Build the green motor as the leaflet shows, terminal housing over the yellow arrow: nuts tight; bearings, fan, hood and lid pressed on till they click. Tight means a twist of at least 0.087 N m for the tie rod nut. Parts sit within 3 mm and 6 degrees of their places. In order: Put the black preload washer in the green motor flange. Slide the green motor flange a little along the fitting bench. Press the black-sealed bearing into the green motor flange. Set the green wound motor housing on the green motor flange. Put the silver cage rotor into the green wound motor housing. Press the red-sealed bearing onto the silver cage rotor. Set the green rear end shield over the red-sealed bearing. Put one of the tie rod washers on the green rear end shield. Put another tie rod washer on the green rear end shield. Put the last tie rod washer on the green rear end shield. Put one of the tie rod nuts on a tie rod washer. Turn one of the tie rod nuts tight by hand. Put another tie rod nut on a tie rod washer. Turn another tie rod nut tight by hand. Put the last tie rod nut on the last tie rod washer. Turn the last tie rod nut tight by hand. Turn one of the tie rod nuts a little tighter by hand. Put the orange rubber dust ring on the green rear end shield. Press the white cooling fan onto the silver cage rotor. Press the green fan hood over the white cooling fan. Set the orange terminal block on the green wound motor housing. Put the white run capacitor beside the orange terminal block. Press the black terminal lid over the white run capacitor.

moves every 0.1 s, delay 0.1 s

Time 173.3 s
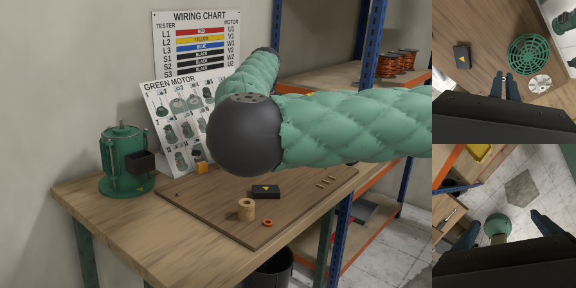C522 R723543574500600500596500528110e832541538 L528593488501600500513500599009e509542363

L446482498500502501500
L443481498500502501500
L445481498500502501500
L444481498500502501500
L444482498500502501500
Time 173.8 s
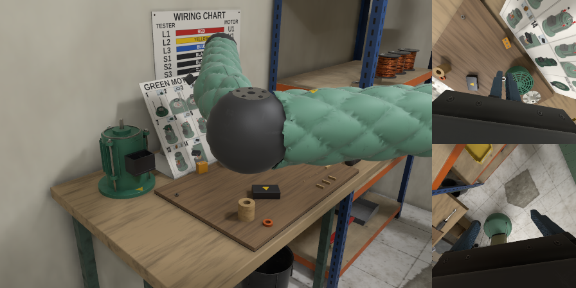C522 R723543574500600500596500528110e832541538 L499584488501600500516500599009e510540362

L444481499500502501500
L444481499500502501500
L445482498500502501500
L444481498500502501500e496514528
L444481499500502501500
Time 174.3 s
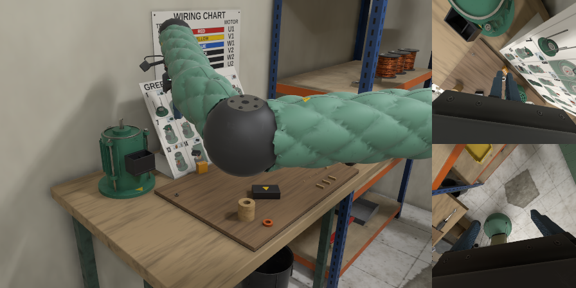C522 R723543574500600500596500528110e832541538 L469575487501600500520500598009e508544368

L444480499500502501500
L446485499
L444491499500502501500
L446500499
L448511499500502502500
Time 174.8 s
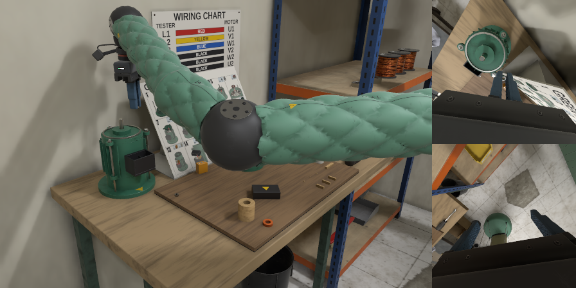C522 R723543574500600500596500528110e832541538 L439569487502600501523499597009e507549384

L454520499499502502500
L468524499
L483522500
L495513500
hold
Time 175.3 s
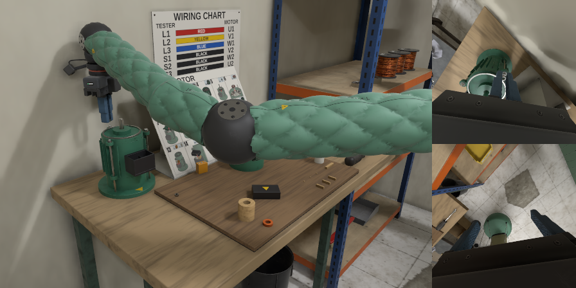C522 R723543574500600500596500528110e832541538 L422580486501600500525500597009e507553397

hold
hold
L501498499
hold
hold
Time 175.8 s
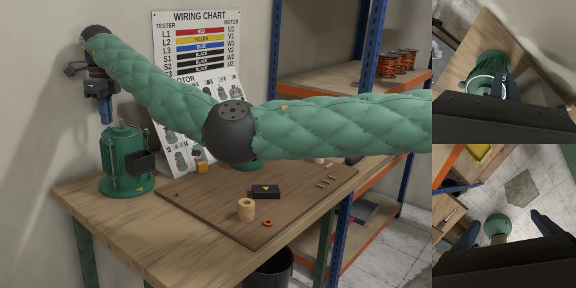C522 R723543574500600500596500528110e832541538 L422580487500600500525500597009e507553397

hold
hold
L502497499
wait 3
L503499499e500498507
L503501499501501500500e500500506
hold
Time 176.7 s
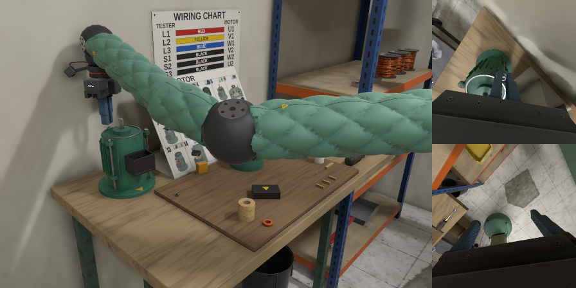C522 R723543574500600500596500528110e832541538 L422580487500600500525500597009e507553397

L502499499
hold
hold
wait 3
L502500499
L502502499
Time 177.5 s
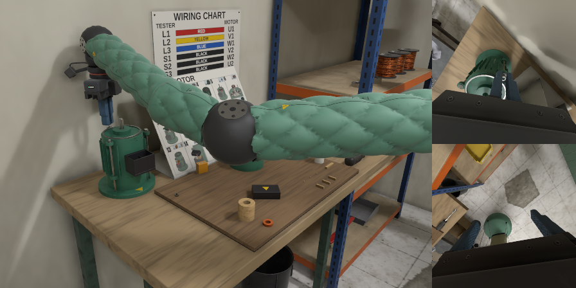C522 R723543574500600500596500528110e832541538 L422581487500600500526499597009e507553396

L502503499
L502502499
L502500499
hold
hold
L502500499499521500500
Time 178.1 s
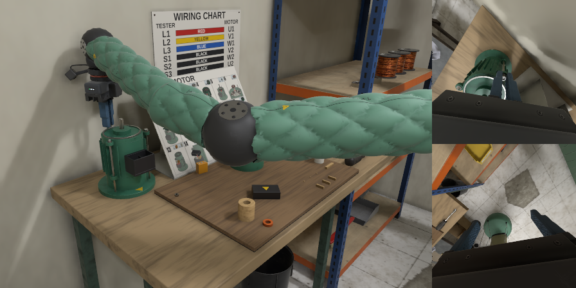C522 R723543574500600500596500528110e832541538 L422582487500600501526499597009e507553396

L502500500500542500500
L503500500500553500500
L503500499500554500500
L503500499500554500500
L503500499500547500514e500497507
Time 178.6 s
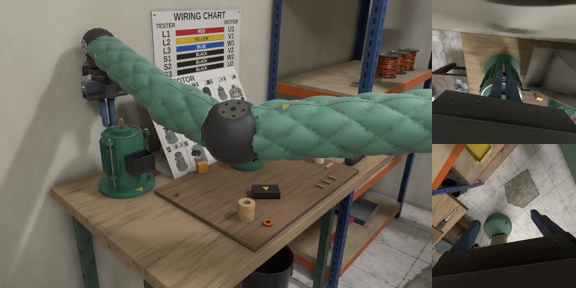C522 R723543574500600500596500528110e832541538 L423582487500600501585499553009e507553396

L501500499500511500507
L500500498499470500500
L499499498499446500500
L500497498500442500500
L501497497500441501500
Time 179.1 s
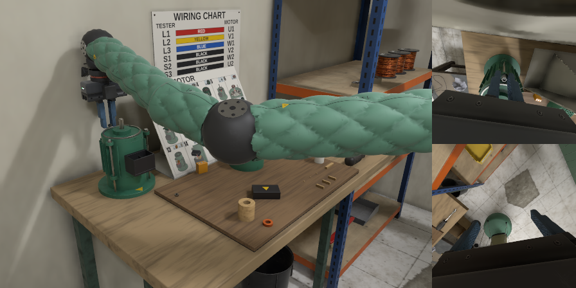C522 R723543574500600500596500528110e832541538 L422583487501600500571500570016e507553396

L501497496500448501491
L501497498500488500500
L501497500500530500500
L502497501500554500500e500496511
L503497501500560500500
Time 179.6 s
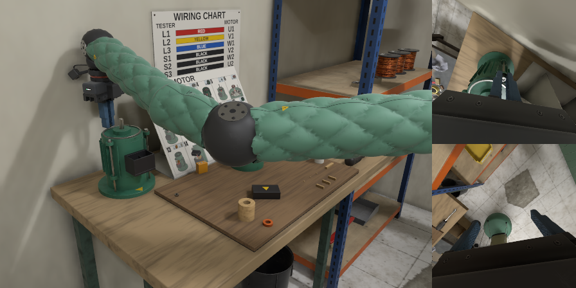C522 R723543574500600500596500528110e832541538 L422583487500600500553500585009e507554396

L503497500500560500500
L503497500500552500506
L502497499501513500500
L500497498500471500500
L499498497500446500500
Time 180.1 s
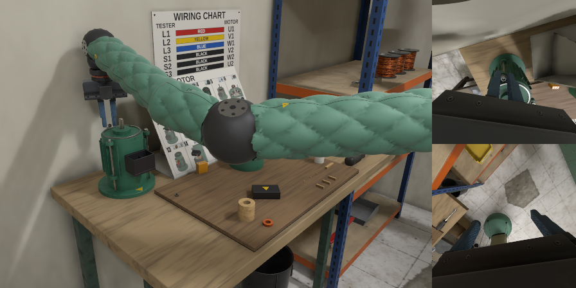C522 R723543574500600500596500528110e832541538 L423583487500600500593499537015e507552396

L500499498500442501500
L500498497500440501500e501504508
L501497497500448500492
L501497498500488500500
L502498500500530500500
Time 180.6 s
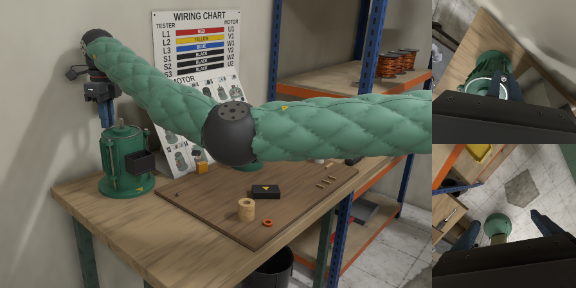C522 R723543574500600500596500528110e832541538 L422583487500600500525500597010e507554396

L503498501500554500500
L503498501500560500500e500496509
L503498500500560500497
L503498500500552500506
L502498499500512500500
